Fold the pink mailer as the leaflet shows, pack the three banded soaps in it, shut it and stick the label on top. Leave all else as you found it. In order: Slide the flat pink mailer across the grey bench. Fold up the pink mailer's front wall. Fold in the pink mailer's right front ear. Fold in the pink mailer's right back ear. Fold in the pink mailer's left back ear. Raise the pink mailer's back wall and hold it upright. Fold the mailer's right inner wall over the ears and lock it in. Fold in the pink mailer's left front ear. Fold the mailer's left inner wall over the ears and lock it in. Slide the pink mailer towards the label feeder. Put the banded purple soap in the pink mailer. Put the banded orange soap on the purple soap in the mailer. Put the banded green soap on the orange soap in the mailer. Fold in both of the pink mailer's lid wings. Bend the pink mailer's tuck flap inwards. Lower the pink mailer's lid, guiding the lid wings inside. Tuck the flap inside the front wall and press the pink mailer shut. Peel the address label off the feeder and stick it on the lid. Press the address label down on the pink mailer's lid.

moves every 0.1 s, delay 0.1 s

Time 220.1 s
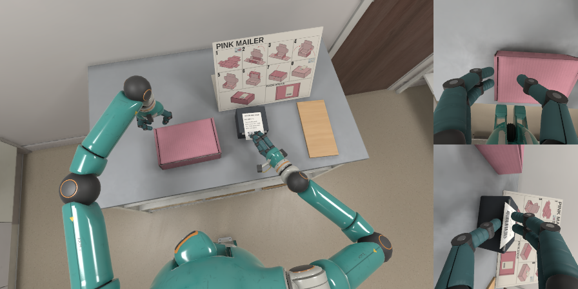C572 R537727330447530579483405525016t500484645i512517646m488517646e622707232 L444706337500600500598500521037t500527645i512473646m488473647e411658271

Rt500505498i500496499m500496499
Rt500501500i500499500m500499500
Rt500505499i500497499m500496499
Rt500501501i500497500m500496500
Rt500501500i500498500m500498500
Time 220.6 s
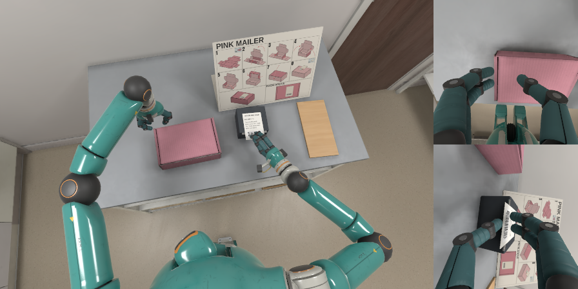C572 R537727330447530579483405525012t500486645i512515646m488516646e622707232 L444706337500600500598500521037t500527645i512473646m488473647e411658271

Rt500500501i500500501
Rt500502500i500499500m500499500
Rt500505498i500497499m500497499
Rt500504500i500496500m500496500
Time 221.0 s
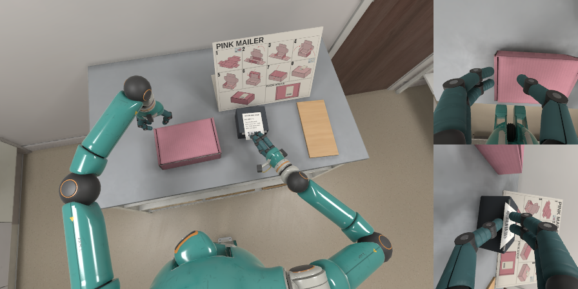C572 R537727330447530579483405525009t500488645i512513646m488513646e622706232 L444706337500600500598500521037t500527645i512473646m488473647e411658271

Rt500503501
Rt500502501i500497501m500497501
Rt500504501i500496501m500496501
Rt500503500i500495500m500496500
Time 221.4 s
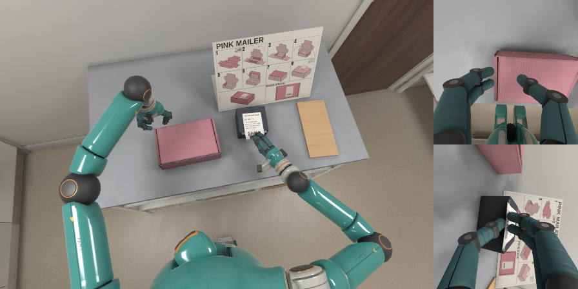C572 R537727330447530579483405525001t500492645i512510646m488510646e622706232 L444706337500600500598500521037t500527645i512473646m488473647e411658271

Rt500501500i500499500m500498500
Rt500504497i500496497m500497498
Rt500509495i500493496m500494497
Rt500511494i500491496m500493496
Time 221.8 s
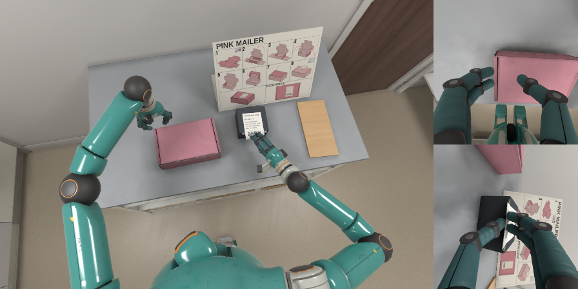C572 R537727330447530579483405525000t500492646i512509647m488508647e622706232 L444706337500600500598500521037t500527645i512473646m488473647e411658271

hold
hold
Ri500492497
hold
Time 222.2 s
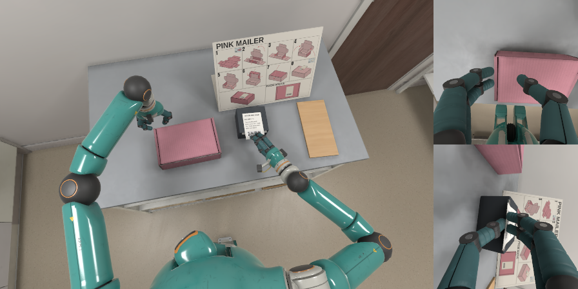C572 R537727330447530579483405525000t500493645i512508646m488507646e622707232 L444706337500600500598500521037t500527645i512473646m488473647e411658271

R500499499
R501495497499500499500
R501490494498500498500e504494499
R501485490497500498500t500509496e505493497
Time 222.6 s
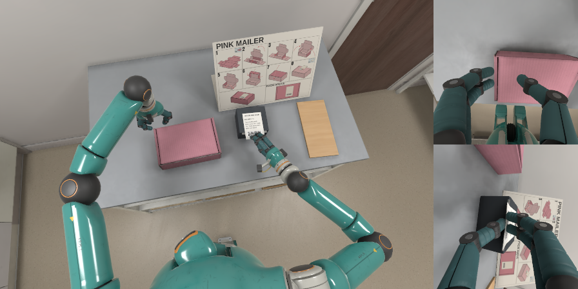C572 R537726330447531579483405526000t500494645i512508646m488507646e622706232 L444707337500600500598500521037t500527645i512473646m488473647e411658271

R501479487496500497500e507487499
R502472486494500496500e510475504
R501468484492500495500
R499466483491500495500
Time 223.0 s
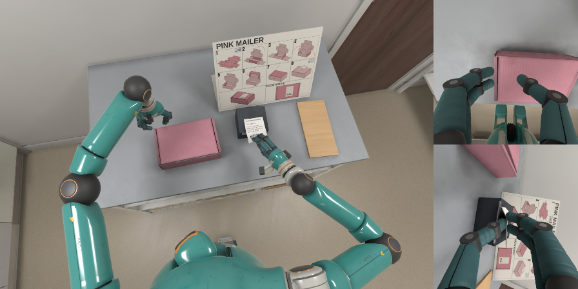C572 R538717325449538577478408532000t500495644i512508646m488507646e625699232 L444706337500600500598500521037t500527645i512473646m488473647e411658271

R490468486490500498500t500504498i500495498m500495498
R475471493488499503500
R463474500487499506500
R455476505486499508500t500505498
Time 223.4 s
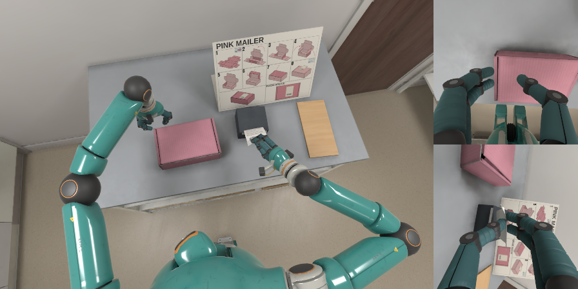C572 R532703318449551569476414546000t500494644i512508646m488507646e627684242 L444706337500600500598500521037t500527645i512473646m488473647e411658271

R451480506487498509500
R449485506490498507500
R447492507493499505500
R445498509497500502500
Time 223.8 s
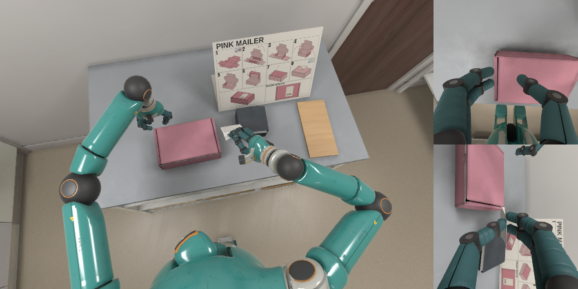C572 R511695321441557557485422561000t500494645i512508646m488507646e612688264 L444706337500600500598500521037t500527645i512473646m488473647e411658271

R445502509499500500500e449507537
R446504509499500500500e449504531
R451506508t500507497i500493497m500494498
R461509505499500500500t500508497i500492497
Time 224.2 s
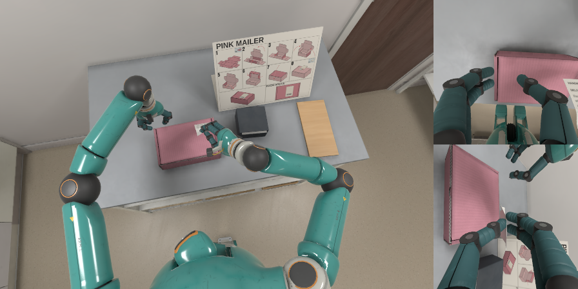C572 R489695324440558555485425564000t500494645i512508646m488507646e589691281 L444706337500600500598500521037t500527645i512473646m488473647e411658271

R475511502t500508496m500493497
R490512500t500506497i500493497m500494497
R499509499t500505498i500495498m500495498
hold
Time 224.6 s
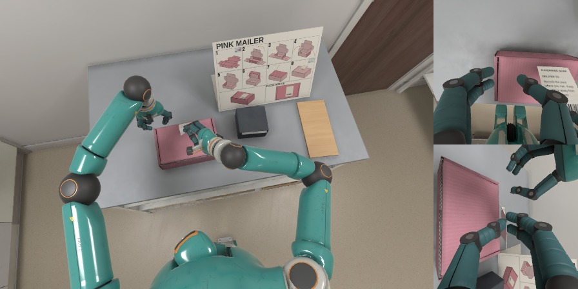C572 R474700326440559554485426565000t500495645i512508646m488507646e578694286 L444706337500600500598500521037t500527645i512473646m488473647e411658271

hold
hold
hold
hold
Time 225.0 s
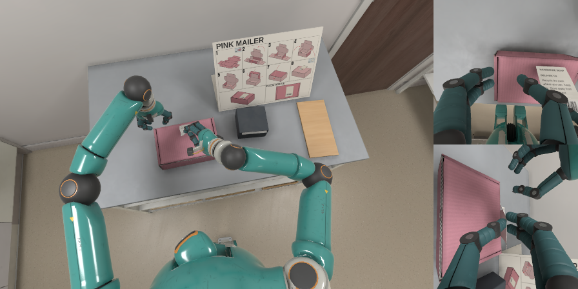C572 R475701326440559554486426565000t500494645i512508646m488507646e579695285 L444706337500600500598500521037t500527645i512473646m488473647e411658271

hold
hold
R501504500
R500508498500499501500
R500511496499499501500
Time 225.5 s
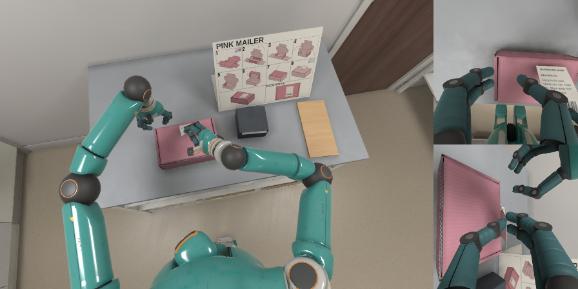C572 R475702326440559554486426565000t500494645i512508646m488507646e579695285 L444706337500600500598500521037t500527645i512473646m488473647e411658271

R501513494498499500500
R502513492496500499500
R502512491494500499500
R502513491492500498500
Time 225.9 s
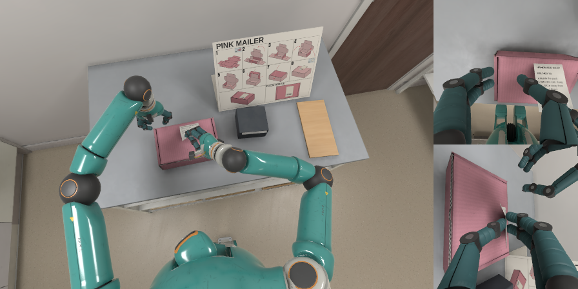C572 R475707324439561551485428568000t500494645i512508646m488507646e580698283 L444707337500600500598500521037t500527645i512473646m488473647e411658271

R502514492491500498500
R501513493490500498500
R501514495489500497500
R501515496490500497500
